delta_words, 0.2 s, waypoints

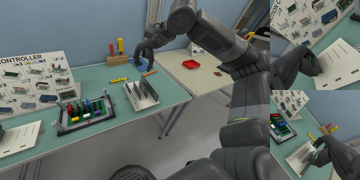R 42 232 389, 0 100 0, -68 0 74, 46, tips 15 16 124, 24 77 125, 6 78 125, -10 40 66, -21 40 60. L -595 451 166, -13 99 -6, 38 0 -92, 20, tips 15 -21 124, 14 -70 125, 7 -43 70, -10 -40 62, -21 -39 56. Base. Camera 503, 2 70 71, 100 -2 0

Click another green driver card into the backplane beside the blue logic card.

R right 0 close 1t500500500i500500500m500500500r500500499l500500500 L up 10 near 1 close 15t502471491i505529490m500500498r500500497l501500499 B500500500
